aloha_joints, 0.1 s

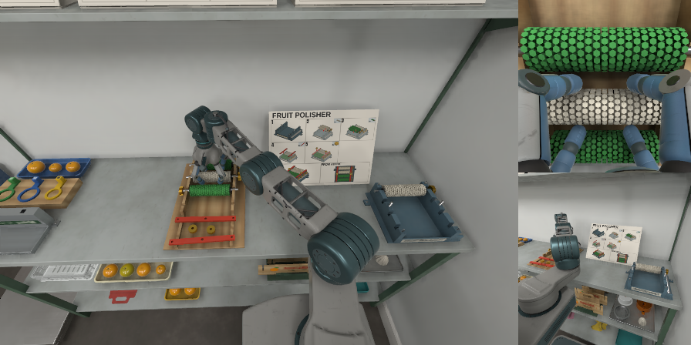R joints 11 -48 79 11 -16 90 10, 646 318 49, 0 0 -100, 72 69 0, 79, tips 0 -49 157, 49 0 157, 0 49 157, -49 0 157. Torso joints 587. Base. Camera 20 159 719, 68 -4 -73, -5 -100 0
[0.192, -0.844, 1.373, 0.199, -0.284, 1.568, 0.174, 0.49, 0.000, -0.049, 0.157, 0.049, 0.000, 0.157, 0.000, 0.049, 0.157, -0.049, 0.000, 0.157, 0.587, 0.000, 0.000, 0.000]

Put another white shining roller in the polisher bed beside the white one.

[0.191, -0.846, 1.374, 0.198, -0.284, 1.568, 0.175, 0.49, 0.000, -0.047, 0.157, 0.046, 0.000, 0.157, 0.000, 0.046, 0.157, -0.046, 0.000, 0.157, 0.587, 0.000, 0.000, 0.000]
